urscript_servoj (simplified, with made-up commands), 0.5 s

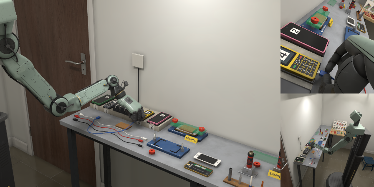R joints 24 27 74 -37 -85 85, 625 -368 838, 21 -9 -97, -29 -96 2, 0, tips 23 41 129, 25 67 131, 8 54 76, -14 52 67. Torso joints 653. Base. Camera -976 -1083 1728, 85 37 -38, 40 -92 0
servoj([0.4118, 0.4770, 1.2924, -0.6390, -1.4767, 1.4909])
rq_move(254)
set_thumb([0.023, 0.041, 0.129])
set_index([0.025, 0.067, 0.131])
set_middle([0.008, 0.054, 0.076])
set_ring([-0.014, 0.052, 0.067])
set_torso([0.653])
set_base([0.000, 0.000, 0.0000])

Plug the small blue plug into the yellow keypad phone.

servoj([0.3949, 0.5758, 1.1398, -0.6733, -1.5661, 1.5165])
rq_move(255)
set_thumb([0.024, 0.050, 0.125])
set_index([0.026, 0.059, 0.127])
set_middle([0.008, 0.054, 0.075])
set_ring([-0.014, 0.052, 0.068])
set_base([0.000, 0.000, 0.0006])
